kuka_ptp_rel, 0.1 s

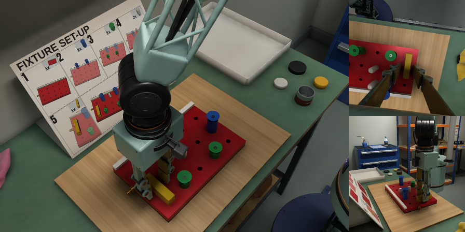R joints -51 36 118 0 25 51, 451 513 73, 0 0 -100, 0 100 0, 48. Torso joints 155. Camera 129 766 823, 45 -45 -77, -72 -69 -1

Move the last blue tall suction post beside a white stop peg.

PTP_REL {A1 0.12, A2 -1.11, A3 0.10, A4 0.01, A5 0.96, A6 -0.64}
